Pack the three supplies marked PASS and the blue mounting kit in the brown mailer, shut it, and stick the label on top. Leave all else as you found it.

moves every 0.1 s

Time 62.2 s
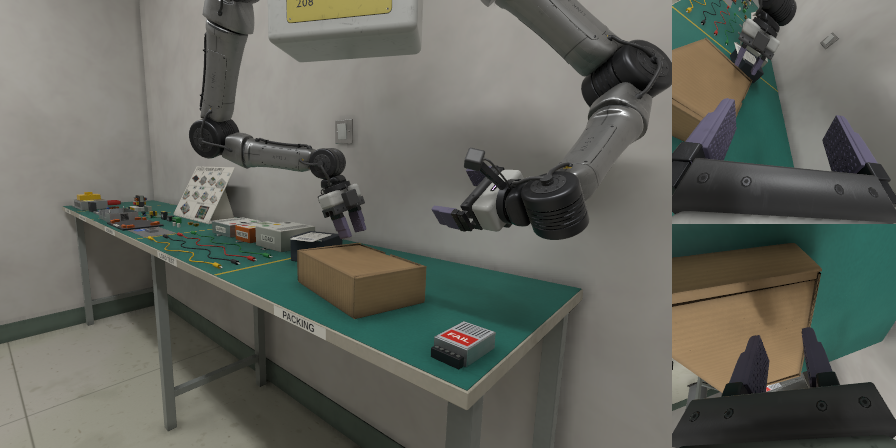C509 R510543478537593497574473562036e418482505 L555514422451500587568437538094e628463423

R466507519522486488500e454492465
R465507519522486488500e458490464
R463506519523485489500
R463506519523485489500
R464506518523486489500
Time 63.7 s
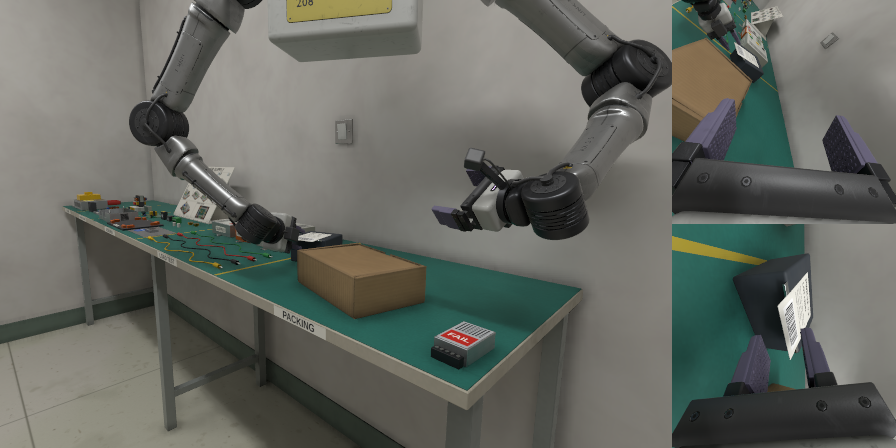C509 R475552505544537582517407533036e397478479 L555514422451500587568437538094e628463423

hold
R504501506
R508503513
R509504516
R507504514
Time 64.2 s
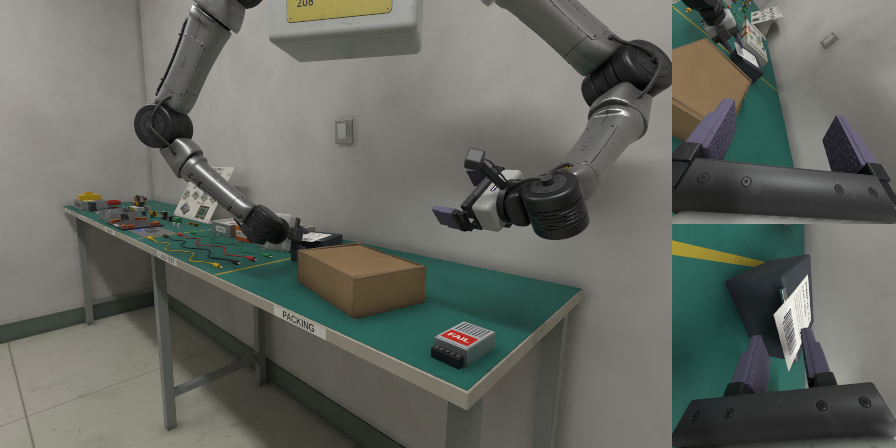C509 R478553510544537582517407533036e399479481 L556514422451500587568437538094e628463423

R504502509
hold
hold
R500501499500500500464
hold
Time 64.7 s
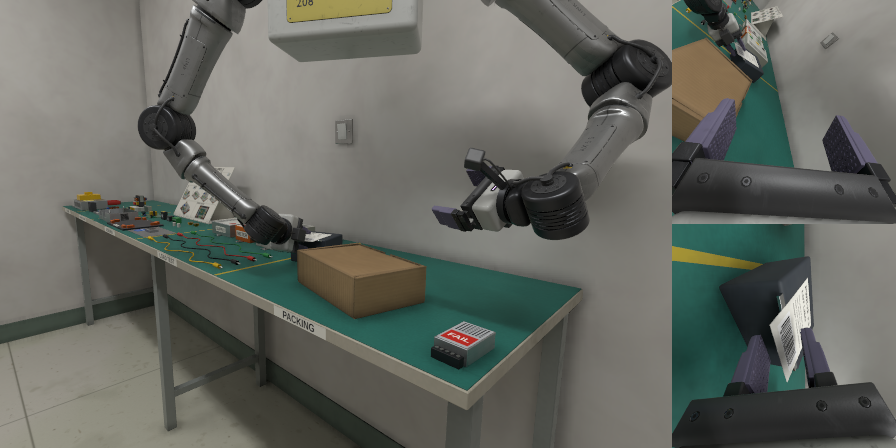C509 R479554512544537582518407533036e400479482 L555514422451500587568437538094e628463423

R500500500
hold
hold
hold
hold
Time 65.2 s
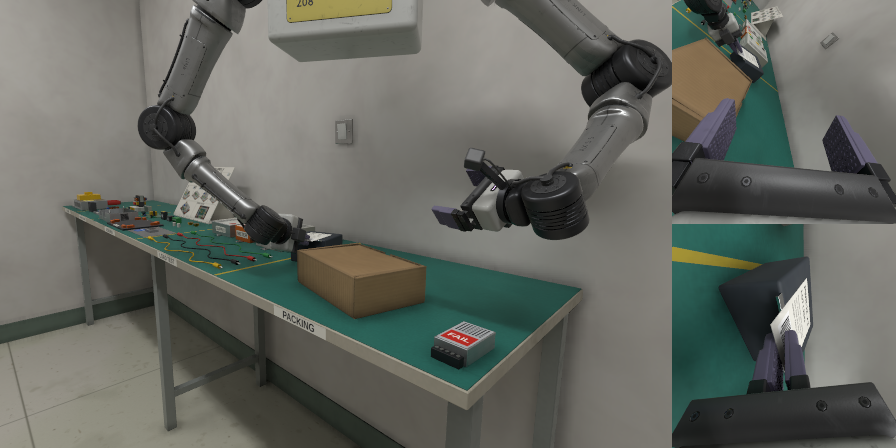C509 R479553512544537582517407532006e400479482 L555514422451500587568437538094e628463423

hold
R500503500
R500500500
R500496500
R499489499
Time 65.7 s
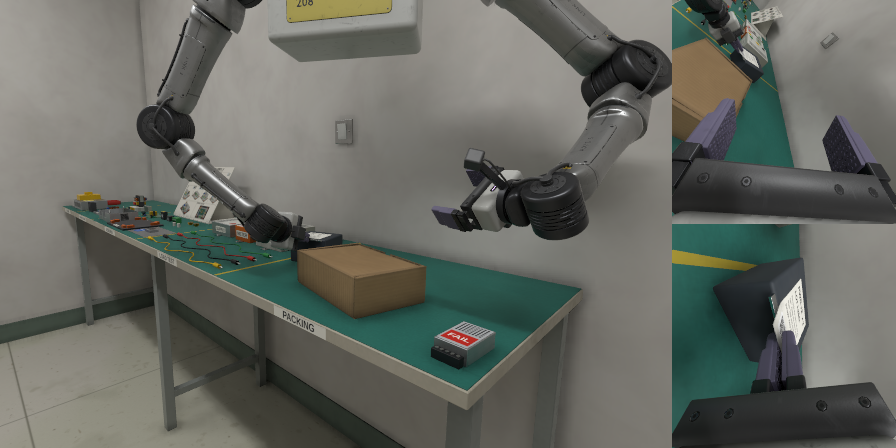C509 R479551512544536582517407531001e399479482 L555514422451500587568437538094e628463423

R499481496
R499468491499501501500
R500461487499502501500
R506465481500505500500
R513473471500508500500
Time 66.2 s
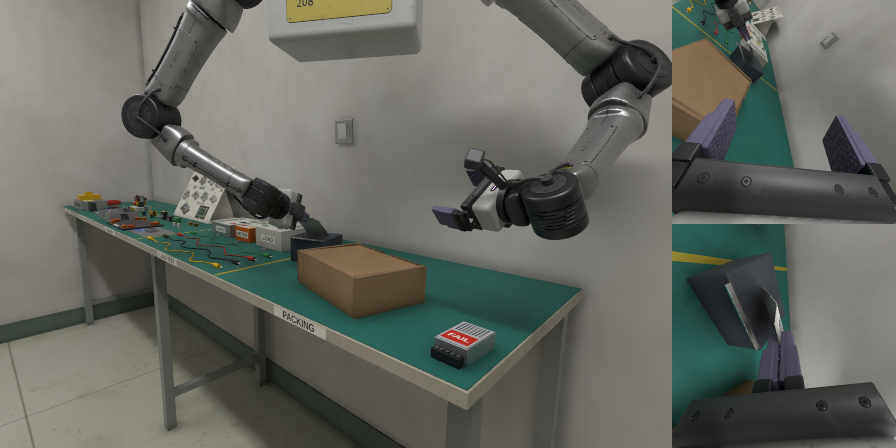C509 R480536506547538580519407532000e391473482 L555514422451500587568437538094e628463423

R520483461500510500500
R524491455500512500500
R526494452500513500500
R525495452500514500500
R525495452499514500500
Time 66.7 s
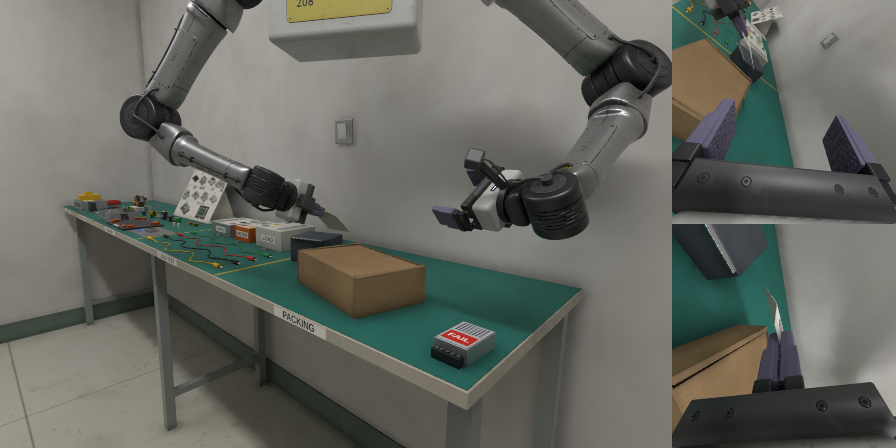C509 R492530482563538567527408528000e394476476 L555514422451500587568437538094e628463423

R525495452499514500500
R525496452499513500500
R523498455500513500500e513509484
R519503462500511501500
R515507470499508501500
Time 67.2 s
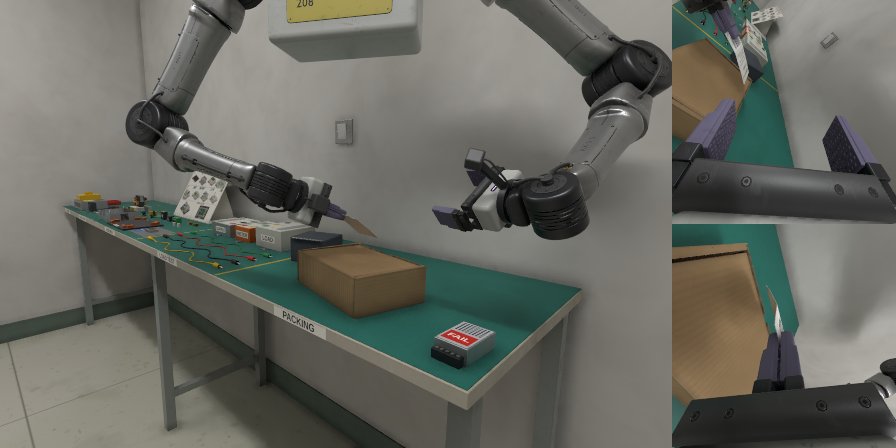C509 R505529458577539550533408521000e401481469 L555514422451500587568437538094e628464423

R509510482499505500500
R504509492500503500500
R501506498
hold
hold
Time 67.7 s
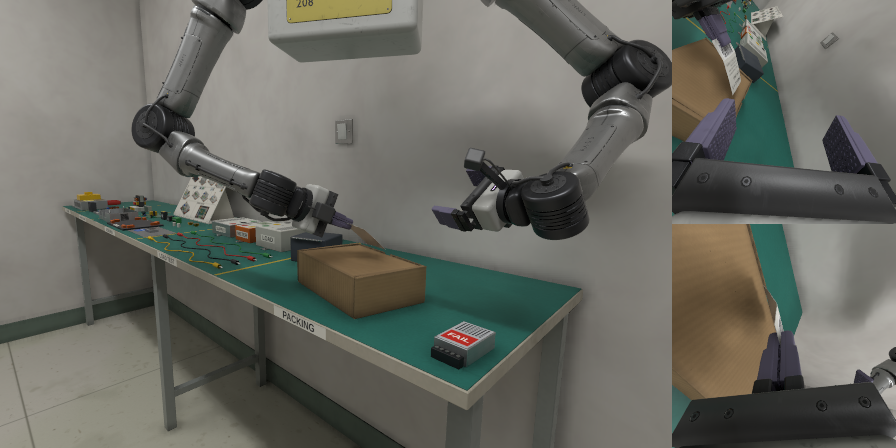C509 R508532453579540546535408520000e405482467 L556514422451500587568437538094e628464423

R500500500
R500501500
R500505499
R499509499499501502500
R498515499497501505500
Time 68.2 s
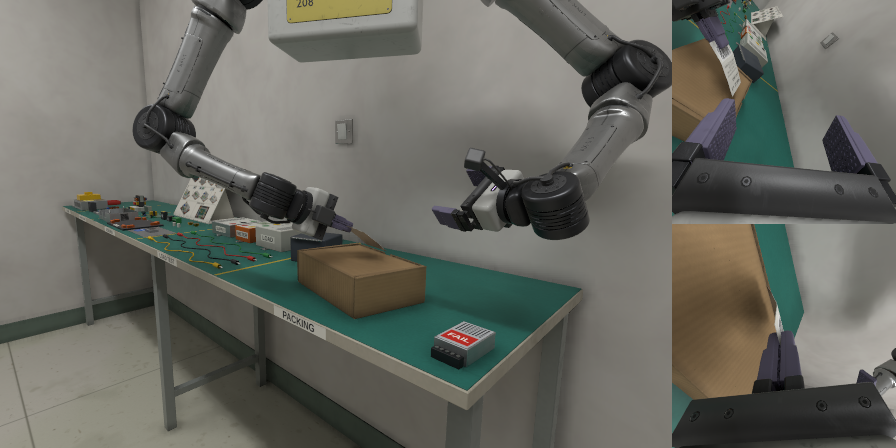C509 R508534452579541545536409520000e405483467 L556514422451500587568437538094e628464423

R497520500496500507540
R498520499494500511540
R498517499492500514540
R498512499491500515540
R498508499491500515535
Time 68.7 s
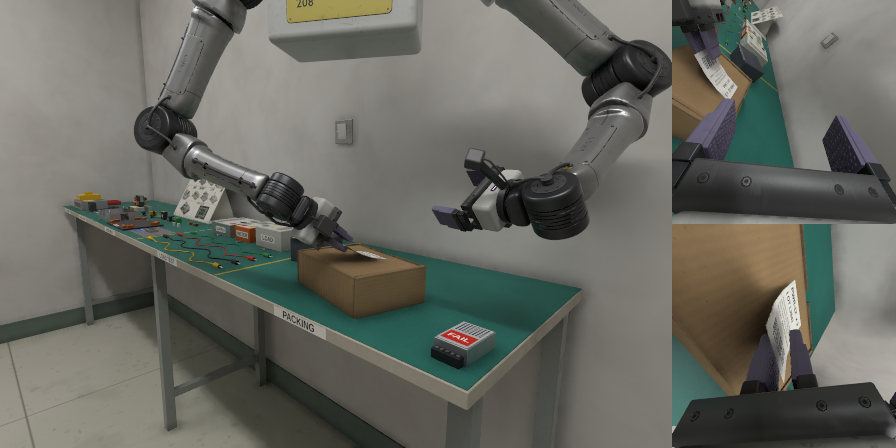C509 R507544452568562539554422531020e407483466 L555514422451500587568437538094e628464423

R499506499492500516500
R500504500492500516500
R501503501491500516500
R501504501491500516500
R501504500491500515500
